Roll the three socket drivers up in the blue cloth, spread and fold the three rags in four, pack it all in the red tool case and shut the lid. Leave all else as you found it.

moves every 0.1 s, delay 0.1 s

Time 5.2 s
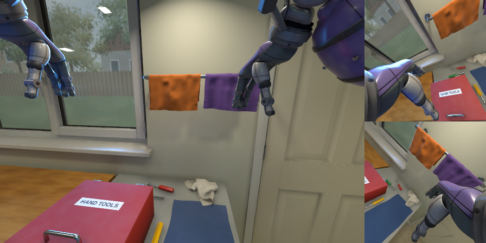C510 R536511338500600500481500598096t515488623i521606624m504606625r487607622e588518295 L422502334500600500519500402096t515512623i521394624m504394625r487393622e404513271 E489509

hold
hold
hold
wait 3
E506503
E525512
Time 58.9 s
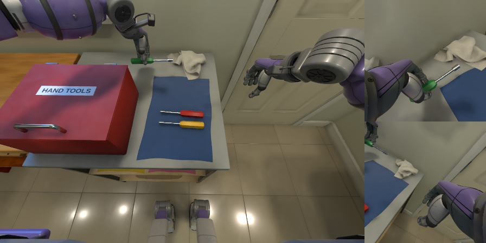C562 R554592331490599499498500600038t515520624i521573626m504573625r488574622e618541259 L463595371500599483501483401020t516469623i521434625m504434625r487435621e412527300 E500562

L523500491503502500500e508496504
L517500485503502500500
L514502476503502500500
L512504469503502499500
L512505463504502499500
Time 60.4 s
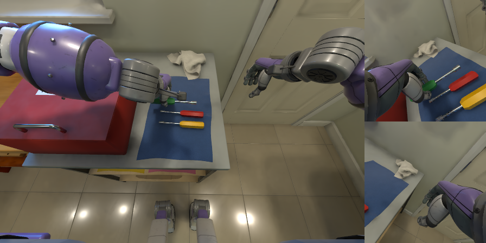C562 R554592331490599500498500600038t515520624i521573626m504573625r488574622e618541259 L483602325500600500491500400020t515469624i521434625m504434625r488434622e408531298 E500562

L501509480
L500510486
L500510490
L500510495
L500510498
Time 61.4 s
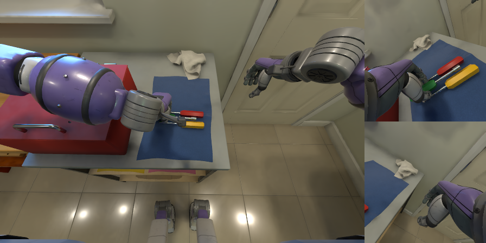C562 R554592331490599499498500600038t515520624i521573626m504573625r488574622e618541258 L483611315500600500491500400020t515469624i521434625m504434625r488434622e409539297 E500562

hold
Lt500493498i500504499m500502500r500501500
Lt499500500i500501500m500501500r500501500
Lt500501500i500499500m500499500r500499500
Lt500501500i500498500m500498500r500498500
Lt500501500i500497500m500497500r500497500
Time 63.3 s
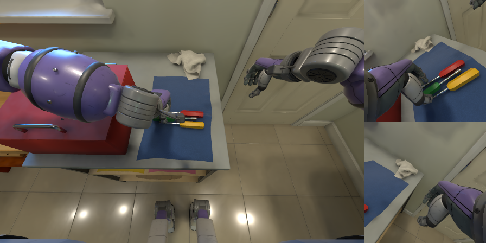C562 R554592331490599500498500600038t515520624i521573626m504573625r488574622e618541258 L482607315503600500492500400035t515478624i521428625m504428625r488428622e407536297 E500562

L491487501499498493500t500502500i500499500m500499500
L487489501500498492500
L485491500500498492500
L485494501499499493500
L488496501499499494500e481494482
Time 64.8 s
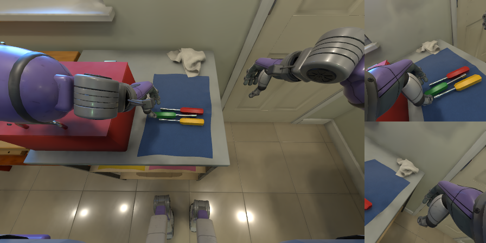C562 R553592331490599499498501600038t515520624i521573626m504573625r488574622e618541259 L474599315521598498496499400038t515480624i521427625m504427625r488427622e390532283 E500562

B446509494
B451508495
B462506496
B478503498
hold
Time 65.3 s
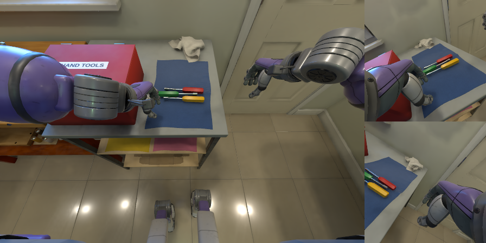C562 R554591332490599500498500600038t515520624i521573626m504573625r488574622e618541261 L474599316521598499496500400038t515480624i521427625m504427625r488427622e391532285 E500562

hold
hold
hold
hold
hold
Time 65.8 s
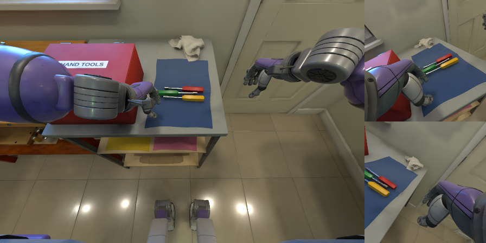C562 R554592331490599499498500600038t515520624i521573626m504573625r488574622e618541259 L474599316521598499496500400038t515480624i521427625m504427625r488427622e390532283 E500562

hold
hold
hold
R488503495i500499500 L501501500500500501500
R477507491t500501500m500499500r500499500 L501503500t500499501i500501500m500501500
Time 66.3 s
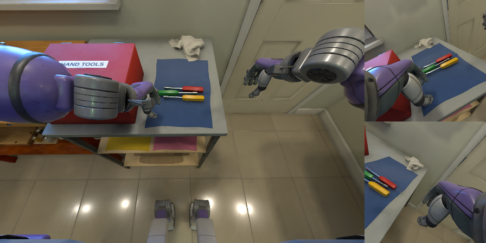C562 R553592331490599500498500600038t515520624i521573626m504573625r488574622e618541259 L474599316521598499496500400038t515480624i521427625m504427625r488427622e390532283 E500562

R468509488500500501500t500504500i500497500 L501504500500499502500t500496500i500502500
R465510487500501501500t500501500i500498500m500498500r500498500 L502505500500499502500t500499500m500502500r500501500
R463511486t500503500i500497500 L503505501500499502500t500497500i500502500
R462512486t501507499i500495499m500497500r500498500 L502506501500499502500t500501500i500501500m501500500r500502500
R462513486500501500500t500501500i500500499m500499500r500499500e478521524 L502507500500499502500t500496500i500502500m500501500
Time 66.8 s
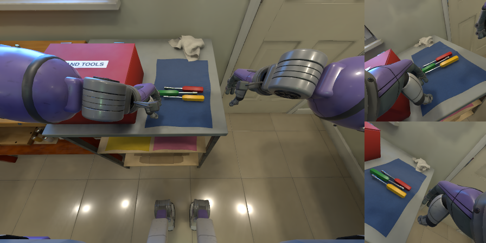C562 R536597325489599500499500600033t515523624i521570626m504571625r488572622e612549267 L475601316517598499497500400033t515477624i521429625m504429625r488428622e393533286 E500562

R462513486i500501500r500499500e477521524 L502507500500499502500t500499500i500501500r500502500
R464513486500500501500 L502507500501499502500t500496500i500502500
R467514487500500501500t500499500r500499500 L501508500500499502500t500501500i500501500m500501500
R472513489t500505500i500498500m500498500 L501508500500499502500t500501500i500499500
R477513491t500500501i500499500m500499500 L501508501i500499500
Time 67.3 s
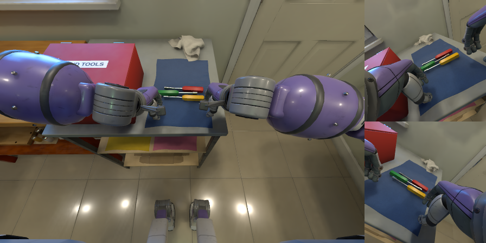C562 R518604318488599500500500600031t515524624i521570625m504570625r488570622e600560278 L476605316514599500499500400029t515475624i521431625m504430625r488430622e396536288 E500562

R484511494t500499500 L501508501500500501500
R490511496 L501508500500500501500
R495511498t500499500 L500509499
R498511499 L500509500
R500511500 L500510500e503503502
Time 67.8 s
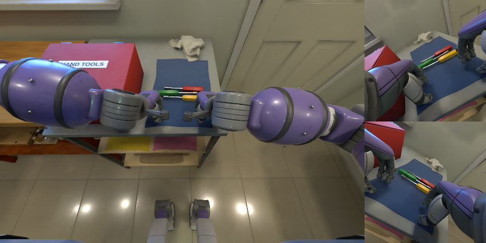C562 R511610315488599500500500600030t515524624i521569625m504569625r488570622e593567280 L476610316512599500500500400031t515476624i521430625m504430625r488430622e398538290 E500562

R500511500e501501498 L500510500
R501510501 L500510500
R501509501 L500510500
R500508499 L500509500
R500505500 L500506500
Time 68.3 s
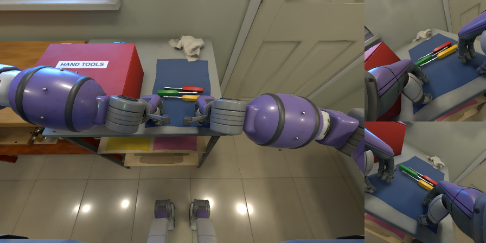C562 R511615315488599500500500600030t515524625i521569625m504569625r488570622e593569279 L476615316512599500500500400031t515476624i521430625m504430625r488430622e399541290 E500562

R500503500 L500503500
hold
hold
R500501501t500504499i500498499r500495500 L500501501t500498500i500501500r500505500
R500501502t501510498i500495499m500498500r500494500 L500501502t501491498i500505499m500502500
R500501502t501516496i500492498m500497499 L500501502t501485496i500508498m500504499r500505500
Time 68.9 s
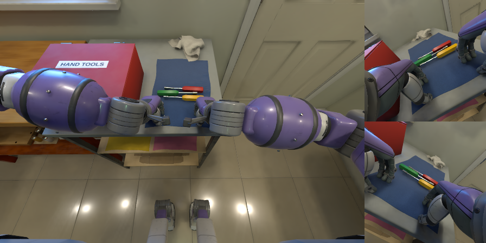C562 R511616316488599500500500600027t515526624i521568625m504568625r488568622e593569279 L476616317512599500500500400029t515475624i521431625m504431625r488432622e399542290 E500562

R500501503t501515496i500492498m500497499r500497500 L500501503t501484496i500509498m500504499
Rt501511497i500494499m500497500r500498500 Li500507498m500504499r500502500
R500500502t500502500i500498500r500498500 L500500502t500497500i500502500m500502500r500502500
R500500503t499489504i500505502m500501502 L500500503t499509504i500498502m500502502
R500500503t498492504i500501502m500498501r500496500 L500500503t499507504m500502502r499504500
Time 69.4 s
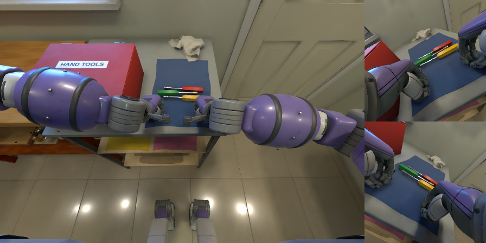C562 R511616317488599500500500600005t516541621i521559623m504564624r488563622e592569279 L476616318512599500500500400006t516459621i521440623m504436624r488437622e399542290 E500562

R500500503t499496503m500498502r500495500 L500500503t499504503i500500502m500502502r499505500
R500501503t500502501i500497501m500497501r500495500 L500501503t500498501i500503501m500504501r500505500
R500501503t500504500i500495500m500496501r500495500 L500501503t500496500i500505500m500504500r500505500
R500501503t500505500i500495500m500496501r500495500 L500501503t500495500i500507500m500504501r500505500
Rt500505500i500494500m500496501r500495500 Lt500495500i500507500m500504501r500505500
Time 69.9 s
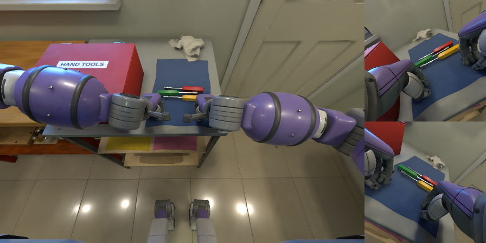C562 R511616318488599500500500600007t515536624i521558626m504558625r488556622e592569279 L476616319512599500500500400006t515463624i521442626m504443625r487444622e399541290 E500562

R500501501t500504500i500494500m500496500r500495500 L500501501t500496500i500506500m500504501r500506500
Rt500505500i500494500m500495500r500495500 Lt500495500i500507499m500505500r500506500
Rt500505500i500494499m500495500r500495500 Lt500495500i500507498m500505500r500505500
Rt500506499i500494498m500496500 Lt500494500m500505500
Rt500506499m500496500 Lt500494499i499503499m500502500
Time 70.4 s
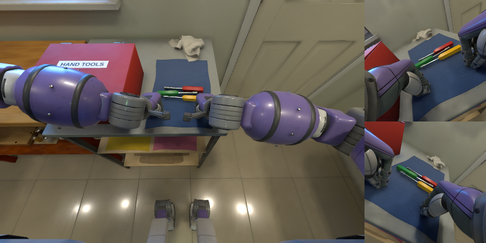C562 R511616319488599500500500600000t515541625i521552626m504551625r488548622e592569280 L476616320512599500500500400000t515459625i522449626m504450625r487452622e399541290 E500562

Rt500505498m500499500 Lt501491496i499506498m500501499
Rt501512495i499492497m500499499 Lt501482494i498512495m500504498
Rt502518493i498488496m500497498 Lt502479492i498515494m500506498
Rt502519492i498487495
hold
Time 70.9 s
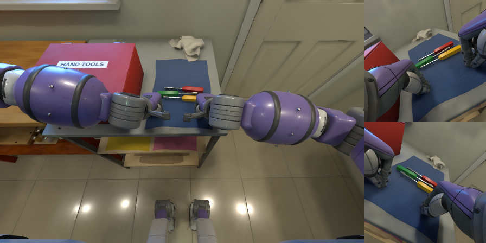C562 R511616319488599500500500600000t514544624i521552626m504550625r488547622e592569280 L476616320512599500500500400000t514456625i520448626m504452625r487453622e399541290 E500562

Rt503517493
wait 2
R500499500t503512495i500490496m501498499r500502500 L500500500t503485494i501512495m501502498r500498500
R500497500t502505498i501494498m501500500r500503500 L500497500t502492497i502507497m500500499
R500495500t501494500i501505499m500507500r500507500 L500496500t501504499i501495501m500492501r500491500
R500495500i500502500m500503501r500506500 L500495500t501505500i500497500m500497500r500496500
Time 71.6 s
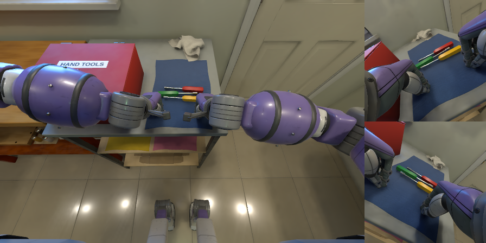C562 R511615319488599500500500600000t514543624i521551626m504550625r488549622e592569280 L476615320512599500499500400000t514457625i521449626m504451625r487451622e399541290 E500562

R500496499t501493501i500508501m500507501r500508500 L499497499501500501500t501506500i500492501m500493501r500493500
R501498498501501499500t501497500i500502500m500502500r500503500 L498498497501500502500t501502500i500499499m500499500r500499500
R503499496502501497500t500494500i500506499m500507500r500507500 L498500495502500503500t500505500i500496499m500494500r500494500
R504500494503500496500t500498500i500502499m500501500r500501500 L498500493503500504500t500501500i500500499m500499500r500499500
R504500493503500495500t500495500i500506500m500506500r500506500 L497500492503499505500t500506500i500495500m500494500r500494500
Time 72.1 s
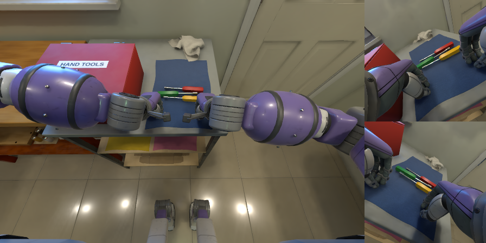C562 R512614318491600502500498600008t515535624i521558625m504558625r488559622e592568280 L476614318509600502500502400005t515463624i521443625m504443625r487443622e399541290 E500562

R504500493503500495500t500498500i500502500m500502500r500502500 L497500492503499505500t500501500i500499500m500499500r500498500
R503500494503500496500t500493500i500506500m500507500r500507500 L498500494503500504500t500507500i500494500m500493500r500493500e505500504
R502500495502500497500t500489500i500510500m500511500r500510500 L498500495502500503500t500511500i500490500m500490500r500491500
R501500497501500498500i500510500r500510500 Lt500513500i500488500m500488500r500488500
R500501499t500493500 Lt500509500
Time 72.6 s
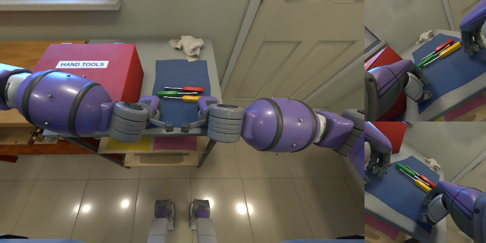C562 R514614315498600507500493600027t515526624i521568625m504568625r488568622e591570280 L474614315502600507500507400024t515472625i521434625m504434625r487434622e402542292 E500562

Rr500503500 L500501500
hold
R500502500 L500502500
R500503500 L500503500
R500504500 L500504500
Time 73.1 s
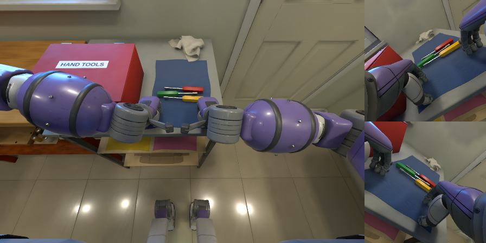C562 R514615315498600507500493600036t515521624i521572625m504572625r488573622e591570280 L474615315502600507500507400036t515479625i521428625m504428625r487427622e402542292 E500562

R500504500e500499502 L500504500
R500504500 L500504500
R500503500 L500503500
R500503500 L500503500
hold
hold
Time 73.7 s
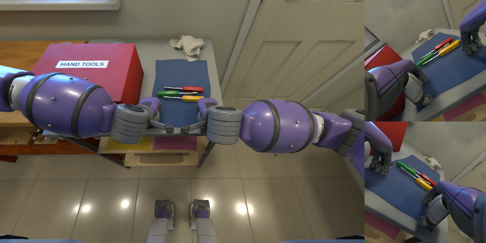C562 R514616315498600507500493600035t514522624i521572625m504572625r488573622e591570280 L474616315502600507500507400035t514478624i521428625m504428625r487427622e402543292 E500562

R500503502497500500500t501499500 L499504503497500501500t501500500
R500503502495500500500t501501500i500498500m500498500r500498500 L499504506495500500500
R500503503496500500500t501504500m500499500r500494500 Lt501500500
R500502503t501501500m500498500r500498500 L499503503499500500500t501497500i500502500m500502500r500502500
Rt501505500i500498500r500496500 L500502502t501493499i500503499m500502499r500506500
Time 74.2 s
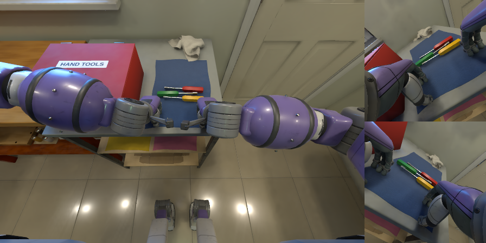C562 R514616315498600501500499600033t515522624i521570625m504571625r488569622e591569281 L474616316502600502500502400037t515480624i521428625m504428625r487427622e402542292 E500562

R501502503t502516497i500491498m500495499r500496500 L500502503t500498500i500502500m500502500r500503500
R501502503t503528492i499485496m500492498 L500502504t500498500r500503500
R500501503t503529490i499484495m500491497r500496500 Lt501490498i500505499m500503499r500503500
R500500503i500488497m500491498r500496500 L499502503t500499500i500501500m500502500
Rr500495500 L499502503t500496500i500504500m500505500r500504500
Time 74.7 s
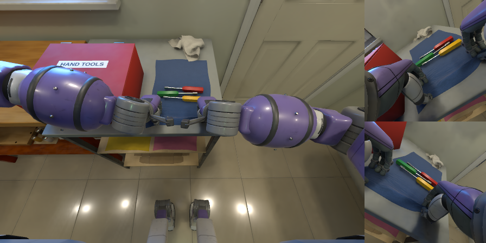C562 R514616316498600501500499600001t517544619i520558622m504563623r488564622e591569281 L474616317502600501500502400026t515473623i521433625m504432625r487433622e402541292 E500562

R500500502t501511495i500490497m500494499r500496500 L500501503
R500500502t501511496i499490497m500495499r500496500 L500502503m500505500r500503500
R500500503t500510496r500496500 L499502503t500497500i500504500m500504500
Rt501513495i499488497m501494499 L499502503t500496500m500505500r500504500
R500501503t501516493i499486495m501493498r500497500 L499502503i500504500m500505500r500506500
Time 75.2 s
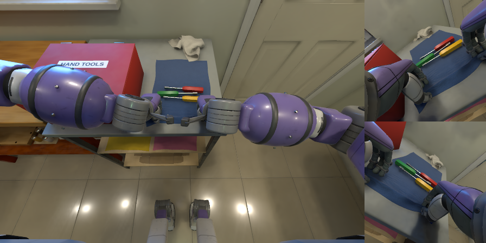C562 R514616317498600502500498600000t517544620i521558624m504559623r488558622e591569281 L474616319502600502500502400021t515473624i521436625m504438625r487437622e402541293 E500562

R500501503t501517492i500485495 L500502503t500496500i500504500m500505500r500506500
R500501503t502519492i500485494m500493498r500498500 L500502503t500496500i500504500m500505500r500506500
R500501503t502519491i500484494r500498500 L500502504t500496500i500504500m500505500r500506500e502497502
R500501503r500498500 Lt500496500i500504500m500505500r500506500
R500501502t501520490i499483493m500493497r500498500 Lt500495500i500504500m500505500r500506500
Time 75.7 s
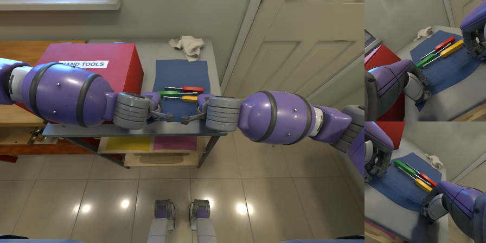C562 R514616319498600502500498600000t517544621i521558625m504556624r488554622e591569281 L474616320502600502500502400009t515468624i521442625m504446625r487447622e402541293 E500562

Rm500493497 L499502501t500495500i500504500m500505500r500506499
Ri498483493 Lt500495500i500504500m500505500
Rt501521490r500499500 Lt500494500i500505500m500505500
Rm501493497 Lt500493500i500505500
Ri499482493 Lt500497499i500506499m500502499
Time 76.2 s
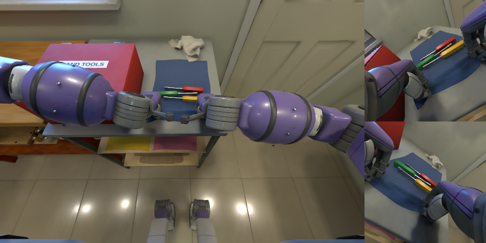C562 R514616319498600502500498600000t517544621i521558625m503556624r488553622e591568281 L474616321502600502500502400002t515466625i521447626m504451626r487453621e402540293 E500562

Rm501492497 Lt501488497i499506498m501505498
Lt502476491i499513495m501508496
Rt501522489r500499500 Lt503465485i498517492m501511494
Ri497482492 Lt503465484i498519491
Rm500492496
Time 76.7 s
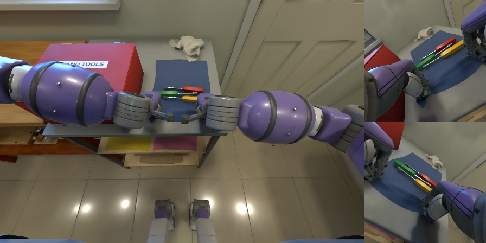C562 R514616319498600502500498600000t518543622i523558625m504556625r488552622e591568281 L474616321502600502500502400000t517463625i522450626m506452626r487453621e402540293 E500562

hold
Ri500481492
hold
hold
hold
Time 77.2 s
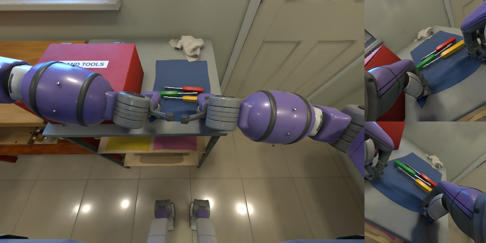C562 R514616319498600502500498600000t517543622i522558625m504555624r488551622e591568282 L474616321502600502500502400000t516463625i521449626m508451626r487453621e402540293 E500562

R500498501499501500500 L500500500499500500500
R500495502498501500500 L501497501498501500500
R500492504497501500500 L501494502497501500500
R500490504497501500500 L501491503497501500500
R500490505497501500500 L500490503496501500500
R500491505496500500500 L500490504496500500500
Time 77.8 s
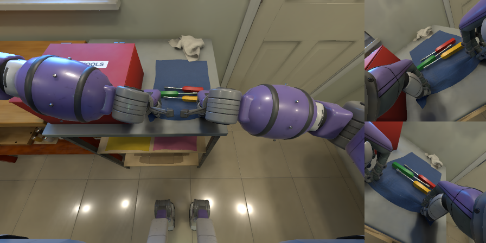C562 R514613320498600498502502600000t518543622i522557625m503556625r488551622e590567283 L474613321502600499499499400000t516462625i521449626m508451626r487453621e402538293 E500562

R500491506495500500500 L500491505495500500500
R500491507495500500500 L500491506495500500500
R500491507495500501500 L500491507495500499500
R500491508495500501500 L499491508495500499500
R500492509494500501500e499490508 L499492509494500499500
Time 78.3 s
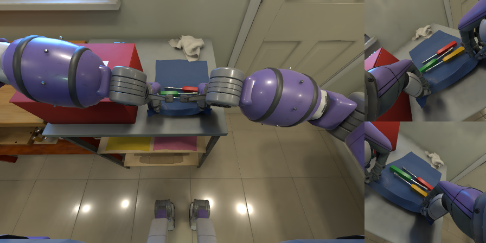C562 R514608323497599490502510599000t518543622i522557625m503556625r488551622e589564286 L474609323502600490498490400000t516462625i521449626m508451626r487453621e401533293 E500562

R500493509494500501500 L500493510494500500500e503489503
R500493511493500501500 L500493511493500500500e503489503
R500493513493500500500 L500493512493500500500e506489504
R500494514492500500500 L500494514492500500500e505491504
R500493515492500500500 L500494516492500500500
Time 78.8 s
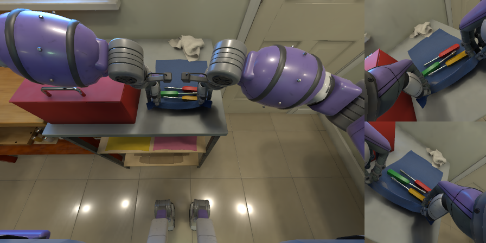C562 R514604328496598478502522598000t518543622i522557625m503555625r488551622e587560290 L474604328503598479498479402000t516462625i521449626m508451627r487453621e402528294 E500562

R500494515492500500500 L500494516491500500500
R500495515492500500500t501523489 L500494514492500500500
R499496512493500500500 L500496512494500500500
R500497509495500501500 L500497510495500500500
R500499505m501491496r500499500
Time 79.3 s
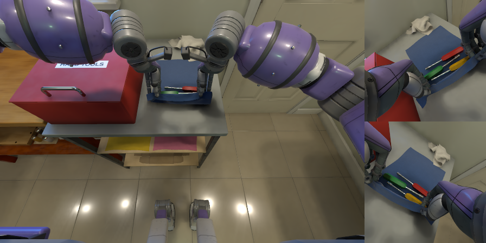C562 R514601334496593465502535594000t518543622i522557625m503556625r488551622e583557294 L474601335503594465498465406000t516462625i521449626m508451627r487453621e406526297 E500562

hold
R500500500
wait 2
R500500500
R500500501 L500500501
R500502506498500499500 L500502506499500500500
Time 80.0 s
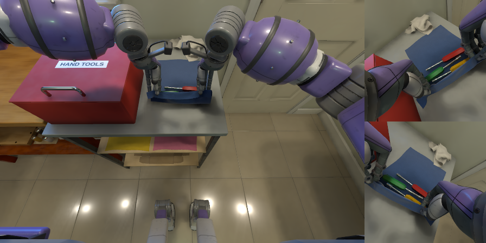C562 R514601336495593463501537593000t518543622i522558625m504555625r488550622e582556295 L474601336503593463498463407000t516462625i521449626m508451627r487453621e407526297 E500562

R500504511497500499500 L500504511497500500500
R500505515497500500500 L500505516496500500500
R499506517497500501500 L500506517497500500500
R500506517497500500500 L500506517497500500500
R500506517497500500500 L500506517497500500500
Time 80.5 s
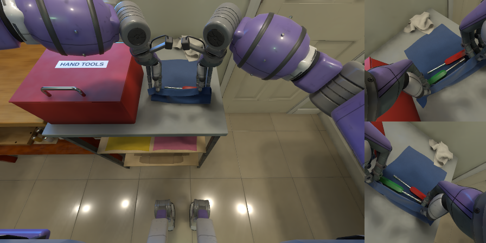C562 R514603341496591459501541591000t518543622i522558625m504555625r488550622e579556297 L474603342503591459498459409000t516462625i521449626m508451627r487453621e411528299 E500562

R500506516498501500500 L499506516
R499506515498501500500 L500507514499500500500
R500506514 L499506514499500500500t503467484e511502505
R500506513499500500500 L500506513498500500500
R500506513499500500500 L500506513
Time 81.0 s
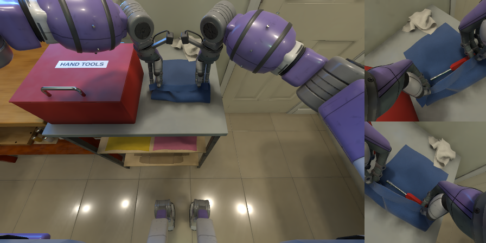C562 R514606349495589455502545589000t518543622i522558625m504555625r488550622e573556299 L474606350503589455498455411000t516462625i521449626m508451627r487453621e416530302 E500562

R499506511 L500507511
R500505509 L499505510
R500504507500500500500 L500503507500500500500
L500502503
L500501501
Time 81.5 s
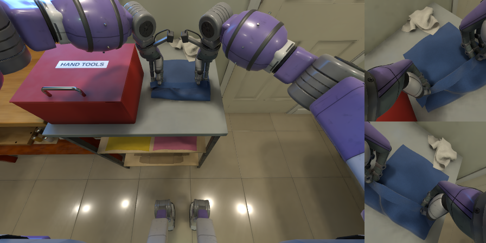C562 R514609355496588454502547588000t518543622i522557625m504555625r488550622e568556301 L474609355503589454498454411000t516462625i521449626m508451627r487453621e421533304 E500562

R500500500500500500500
hold
Rm501492496 L500500500499500500500i498518491r500499500
Rt500513494i498489496m501498498r500505500 Lt502478490i499510495m496504496r500493501
Rt498494500i499503499m500508500r500511500 Lt500499497i500492500m497491499r499484502
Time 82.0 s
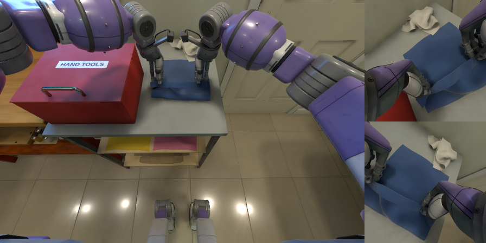C562 R514609355496588453502547588000t518543622i522557625m504555625r488550622e568556301 L474609356503588453498453412000t516462625i521449626m508451627r487453621e421533304 E500562

Rt498480502i499513500m500515500r500523501 Lt499515500i499484500m498483500r498475502
Rt498477503i500515500m500514500r500517500 Lt499519500i500481499m499480499r500482500
Rm500510500 Li500484499r501490498
Rt499493500i500504500m500504500r500503499 Lt500507500i500493500m499492499r502497498
Rt500499500 Lm500497500
